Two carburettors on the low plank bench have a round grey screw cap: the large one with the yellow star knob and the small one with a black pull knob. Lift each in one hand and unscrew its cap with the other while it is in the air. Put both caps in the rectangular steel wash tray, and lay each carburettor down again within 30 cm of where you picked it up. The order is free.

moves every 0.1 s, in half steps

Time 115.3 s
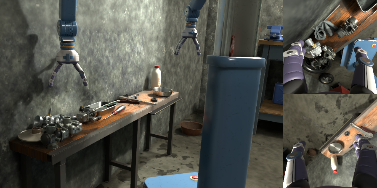C514 R570536678498600506405500470126t500425646i512574647m488574647e592428608 L424567555501600501595498530126t500575645i512426647m488426647e437430533

R511510469496500498500t500501500i500499500m500499500 L505488491t500499500i500501500m500501500
R513524445486510495500t500512500i500488500m500488500 L507492479496510501500t500488500i500512500m500512500
R506518437482528494500 L520492467493524501500i500512500m500512500
R502514425479544489500t500510499i500490499m500490499 L530494457492538499500t500490500i500511500m500511500
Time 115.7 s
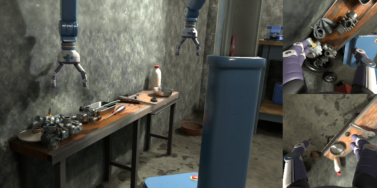C514 R570538673501600500402501482109t500436646i512562647m488562647e591428608 L425568551502600498598499519110t500564646i512437647m488437647e437430533

R504514414475554484500t500507499i500490499m500490499 L535496450492548499500t500493499i500511499m500511499
R503512409475558481500t500506500i500489500m500489500 L535498450491554502500t500494500i500511500m500511500
R503512406474560480500t500506500i500488500m500488500 L531502455491556502500t500494500i500511500m500511500
R504512408476560478500t500506500i500488500m500488500 L527506464492556503500t500494500i500512500m500512500
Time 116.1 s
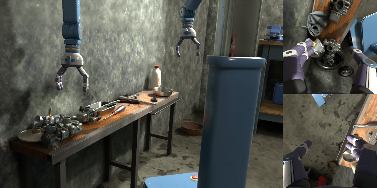C514 R568538662508599487402510518092t500443646i512551647m488551647e587428606 L430570545500600493599499486092t500558646i512448647m488448647e437431533

R504510408476560476500t500507500i500488500m500488500 L525510468494558505500t500493500i500512500m500512500
R504508408478560474500t500508500i500488500m500488500 L521512468494558505500t500492500i500512500m500512500
R503506409479560473500t500509500i500488500m500488500 L518516471495558504500t500491500i500505500m500505500
R500506409479558473500t500509500i500495500m500495500 L515520471497558502500t500491500i500505500m500505500
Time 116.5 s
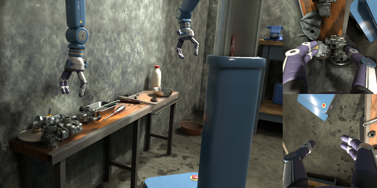C514 R566538650514595471421528555068t500452646i512537647m488537647e584430605 L431573541494599489585499448070t500549646i512461647m488461647e439434536

R498506410479560473500t500509500i500495500m500495500 L511522471498560501500t500491500i500504500m500504500
R498506413479560473500t500509500 L505520468498558501500t500491500
R498504413479558473500t500502500 L503518468501556502500t500498500i500504500m500504500
R495504412479558470500t500511498i500490498m500490498 L499514466503556500500t500489498i500511498m500511498
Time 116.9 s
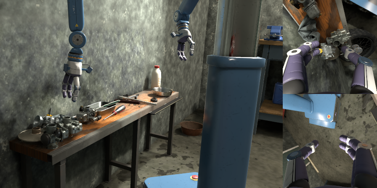C514 R563538636514587453462548579054t500461646i512532647m488532647e582432604 L430578537489599493553499415056t500539646i512466647m488466647e439438536

R493504417479558470500t500502500i500498500m500498500 L494512466504556499500t500495499i500504499m500504499
R491504421478558472500t500513498i500492499m500492499 L492506473506556498500t500498500i500497500m500497500
R491506423477558470500t500500501i500504501m500505501 L494506476508556497500i500494501m500494501
R491506426475556468500 L496504478506554495500
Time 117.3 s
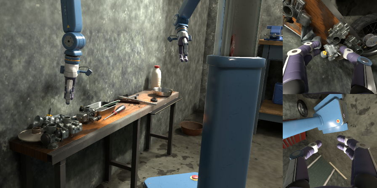C514 R559539626509579440501560580040t500470645i512527646m488527646e581436603 L429579533490599501520503402051t500535645i512467646m488467646e436439529

R489506427475554468500 L498502478506554495500
R489506430475554468500i500503500m500502500 L501500482505554494500
R487506431476554466500 L505502484502554493500
R485506435476552466500 L509504483498554494500
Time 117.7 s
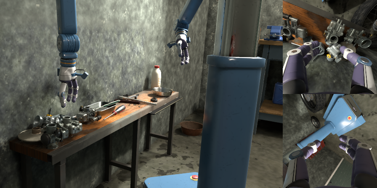C514 R554540615498568426549565558049t500466646i512532647m488532647e581441603 L428581530497600507477506403053t500535645i512465647m488465647e434441525

R483508439474552467500 L512506483495556494500
R481508444473552465500 L514508482494552495500
R481508446473550465500 L511508481492544496500
R478508449473550465500 L513504485495530496500
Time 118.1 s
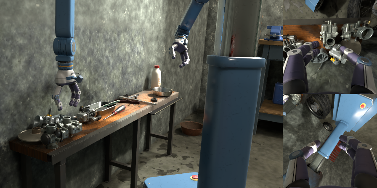C514 R548543608484557419579556524049t500466646i512532647m488532647e582447602 L428584527502600502445503416053t500535645i512465647m488465647e435445526

R476510450470550465500 L516500488497516500500
R473510452470550465500 L518496491500506500500
R471510457472550464500 L517494492500502500500
R468510462472550464500
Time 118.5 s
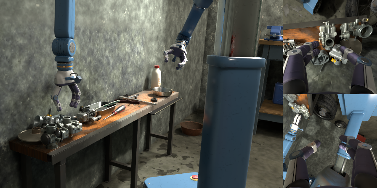C514 R541545603470548418592538489049t500466646i512532647m488532647e583453601 L428585526503600501442502419053t500535645i512465647m488465647e436446527

R466512463471548462500
R467512470470548465500
R466514473470548465500
R470512478473542468500
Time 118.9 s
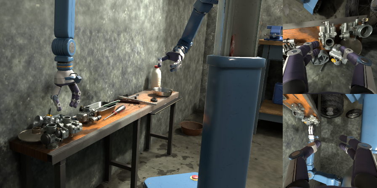C514 R532550599452540422586504449049t500466646i512532647m488532647e583458599 L428585526503600501442502419053t500535645i512465647m488465647e436446527

R474506482478534474500
R482502486484524482500 L517496492
R493498491493514491500
R500494490
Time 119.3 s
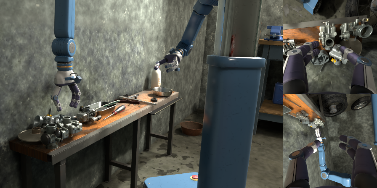C514 R528551598446539425578489438049t500466646i512532647m488532647e583460598 L428585526503600501442502419053t500535645i512465647m488465647e436446527

hold
hold
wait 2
L517494492
R503490490
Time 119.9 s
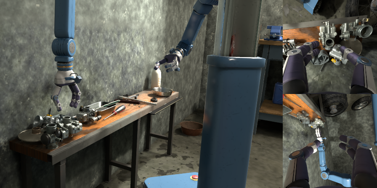C514 R528551598446539426577489438049t500466646i512532647m488532647e583459599 L428585526503600501442502419053t500535645i512465647m488465647e436446527

L518492491
R504492489
L515494491
hold
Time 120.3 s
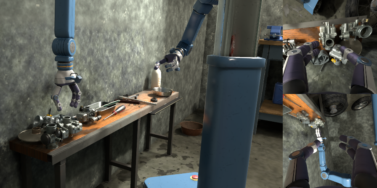C514 R528551598446539426577489438049t500466646i512532647m488532647e582459599 L428585526503600501442502419053t500535645i512465647m488465647e436445527

L515496493t500499500i500501500m500501500
L515504493t500492499i500506499m500506499
L512516493t500496500i500505500m500505500
L512526493501498502500t500489498i500508499m500508499
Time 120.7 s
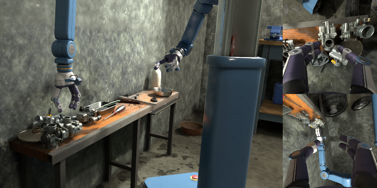C514 R528551598446539426577489438049t500466646i512532647m488532647e582459599 L428587526503600501442502419044t500530645i512470646m488470646e437448528

L514532495t500499500i500501500m500501500
L514532495t500502500
L511530494i500498501m500498501
L511524494t500503501
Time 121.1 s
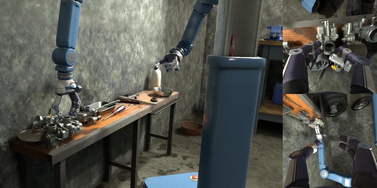C514 R528551598446539426577489438049t500466646i512532647m488532647e583459599 L428595527502600501443502418043t500530645i512470646m488470646e441456532

L511518494
L511508494500500500500
hold
hold
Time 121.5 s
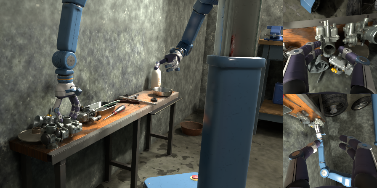C514 R528551598446539426577489438049t500466646i512532647m488532647e582459599 L428597527503600501443502418044t500531646i512470647m488470647e443460533

Lt500498500i500502500m500502500
Lt500495500i500505500m500505500
Lt500495500i500505500m500505500
Lt500495500i500505500m500506500
Lt500495500i500506500m500506500
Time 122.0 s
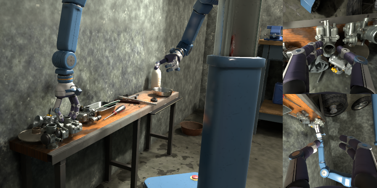C514 R528551598446539426577489438049t500466646i512532647m488532647e582459599 L428597527503600501443502418033t500526646i512475647m488476647e443460533

Lt500495500m500505500
Lt500495500i500506500m500506500
Lt500499500i500506500m500501500
Lt500498499i500501499m500502499
Lt500487495i500509496m500510496
Lt500477491i500516494m500518494
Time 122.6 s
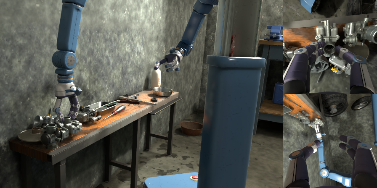C514 R528551598446539426577489438049t500466646i512532647m488532647e582459599 L428597527503600501443502418026t500522645i512480647m488479647e443460533

Lt500480492i500515495m500516495
Lm500516495
L515494496t500480492i500515495
L519494498m500516494
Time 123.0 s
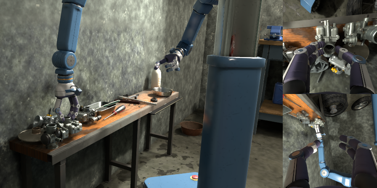C514 R528551598446539426577489438049t500466646i512532647m488532647e582459599 L428597527502600501443502418024t500521645i512480646m488479647e443460534

L524492504i500516494m500517494
L527492512t500479491
L529492521500506500500
L530490525500512500500t500477490i500518493m500519493
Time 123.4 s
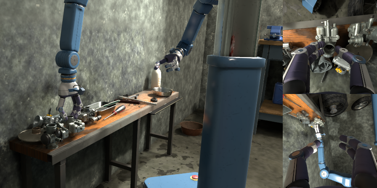C514 R528551598446539426577489438049t500466646i512532647m488532647e582459599 L431597530502600500441502419024t500521645i512480646m488479647e444459536

L528490529502520499500
L527490532502526499500t500474488i500520492m500521492
L528492529502528499500i500521492
L527494525501526502500
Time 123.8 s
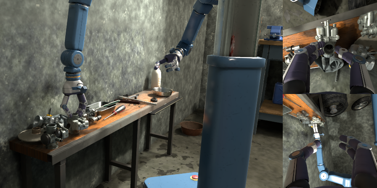C514 R528551598446539426577489438049t500466646i512532647m488532647e582459599 L434597539503600500429502430023t500520645i512480646m488480647e447458541

L523496513501520502500
L518496501500510500500
L517498492502504499500
L515498491
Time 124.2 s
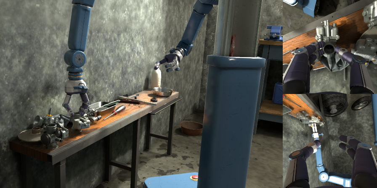C514 R528551598446539426577489438049t500466646i512532647m488532647e582459599 L435597542503600499422502437023t500520645i512480646m488480646e449459543

hold
hold
Lt500476489i500520492
Lt500488496i500510497m500510497
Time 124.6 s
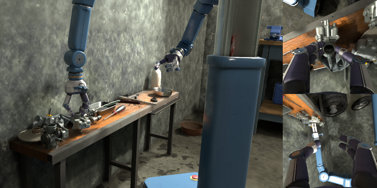C514 R528551598446539426577489438049t500466646i512532647m488532647e583459599 L435597542503600500422502437023t500520645i512480646m488480646e449459543

Lt500501500i500500501m500499500
Lt500502500i500498500m500498500
Lt500503500i500495500m500495500
Lt500511500i500487499m500488500
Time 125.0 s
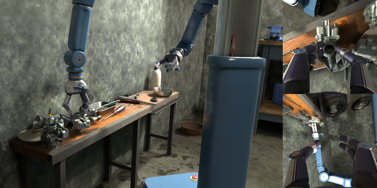C514 R528551598446539426577489438049t500466646i512532647m488532647e582459599 L435597543503600500422502437029t500524645i512478647m488477647e449459543

L515494486t500526499i500475499m500477499
R503492490 Lt500527500i500474500m500475500
Lt500518500
Lt500507500m500491500
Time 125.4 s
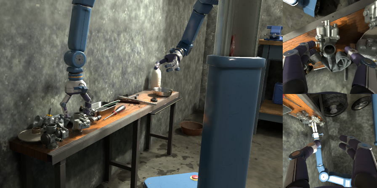C514 R528551598446539426577489438049t500466646i512532647m488532647e582459599 L435597542503600500422502437081t500550645i512452647m488453647e449459543

Li500497500
hold
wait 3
L514492489
hold
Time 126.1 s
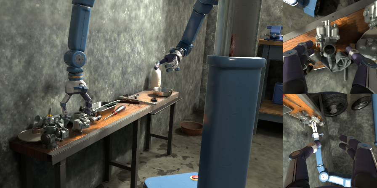C514 R528551598446539426577489438049t500466646i512532647m488532647e582459599 L435597542503600500422502437085t500552645i512449647m488450647e449459543

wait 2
L513492487
L515488486
L516482488
L519478488
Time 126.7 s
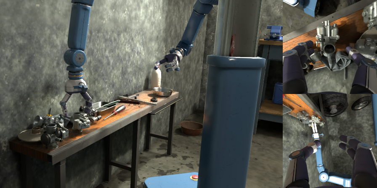C514 R528551598446539426577489438049t500466646i512532647m488532647e582459599 L435596542503600500422502437085t500552645i512449647m488450647e448457543

L522480486
L528484483
L533488484
L535488483
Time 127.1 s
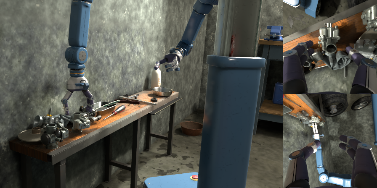C514 R528551598446539426577489438049t500466646i512532647m488532647e582459599 L437594542503600500422502437085t500552645i512449647m488450647e447455543

L535490483
L532490483
L529490485
hold
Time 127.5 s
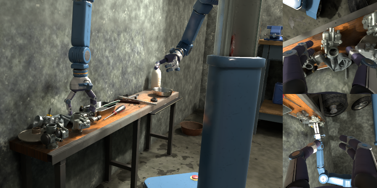C514 R528551598446539426577489438049t500466646i512532647m488532647e582459599 L441593541503600500422502437085t500552645i512449647m488450647e448454544

hold
hold
L516502488503502500500
L516514488
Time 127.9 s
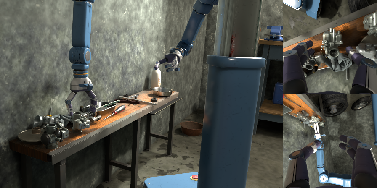C514 R528551598446539426577489438049t500466646i512532647m488532647e582459599 L441595541503600501422503438085t500552645i512449647m488450647e448455544

L514526489500502500500
L514530492
L513532490
L514530489
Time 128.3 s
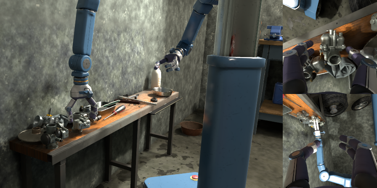C514 R528551598446539426577489438049t500466646i512532647m488532647e582459599 L441602541503600500421503438085t500552645i512449647m488450647e452463545

L511526489
L513520490
L511508489
L511498489
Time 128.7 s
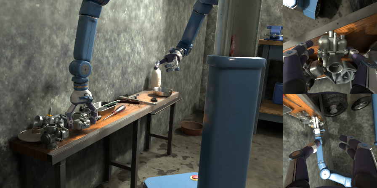C514 R528551598446539426577489438049t500466646i512532647m488532647e582459599 L441607541503600500422503438085t500552645i512449647m488450647e455469544

hold
hold
L513492490t500493500i500504500m500505500
hold
Lt500495500i500504500m500505500
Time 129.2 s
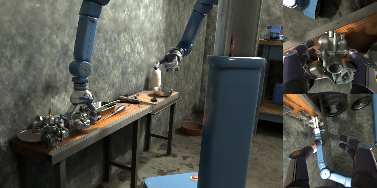C514 R528551598446539426577489438049t500466646i512532647m488532647e582459599 L441607541503600500421502438078t500547645i512452647m488453647e456469544

Lt500503500i500505500m500505500
Li500505500m500505500
Li500505500m500505500
Li500505500m500505500
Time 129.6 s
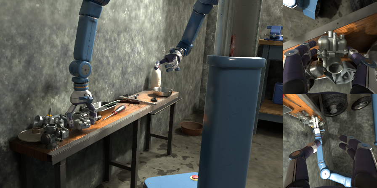C514 R528551598446539426577489438049t500466646i512532647m488532647e582459599 L441607541503600500421502438074t500550645i512458647m488459647e456469544

Li500505500m500505500
Li500505500m500505500
Li500505500m500505500
Li500505500m500505500
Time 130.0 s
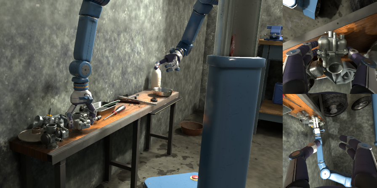C514 R528551598446539426577489438049t500466646i512532647m488532647e582459599 L441607541503600500421502438069t500550645i512463647m488465647e456469544

Li500505500m500505500
Li500505500m500505500
Li500505500m500505500
Li500505500m500505500
Lt500495500i500502499m500502499
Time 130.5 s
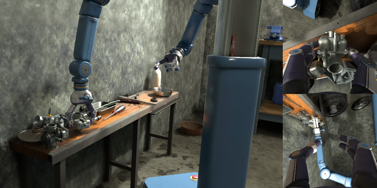C514 R528551598446539426577489438049t500466646i512532647m488532647e582459599 L441607541503600500421502438064t500550645i512468647m488470647e456469544

Lt500486499i500508498m500508498
Lt500475497i500515496m500514496
L511490489t500470495i500521494m500520494
L513478490t500474495i500522493
